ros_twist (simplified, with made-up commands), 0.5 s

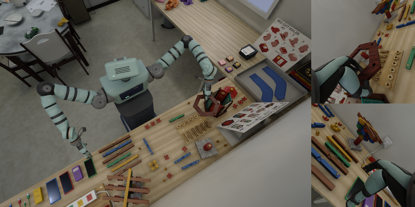R 314 -459 954, 0 0 -100, 100 0 0, 81, tips 13 -10 103, 18 89 104, 3 90 105. L 419 439 1033, 2 -2 -100, -89 45 -2, 14, tips 14 -21 91, 15 -57 92, 5 -37 53. Base. Camera 737 -109 2052, -40 19 -90, 50 86 -4

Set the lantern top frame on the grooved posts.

right_twist: {linear: {x: 0.000, y: 0.001, z: 0.000}, angular: {x: 0.00, y: 0.00, z: 0.00}}
right_gripper: {position: 0.081}
right_thumb: {thumb_x: 0.000, thumb_y: 0.000, thumb_z: 0.000}
right_index: {index_x: 0.000, index_y: 0.000, index_z: 0.000}
right_middle: {middle_x: 0.000, middle_y: 0.000, middle_z: 0.000}
left_twist: {linear: {x: -0.029, y: 0.224, z: -0.029}, angular: {x: 0.00, y: 0.00, z: 0.60}}
left_gripper: {position: 0.000}
left_thumb: {thumb_x: 0.000, thumb_y: 0.000, thumb_z: 0.000}
left_index: {index_x: 0.001, index_y: 0.003, index_z: -0.002}
left_middle: {middle_x: 0.000, middle_y: 0.000, middle_z: 0.000}
cmd_vel: {linear: {x: 0.000, y: 0.000}, angular: {z: 0.000}}
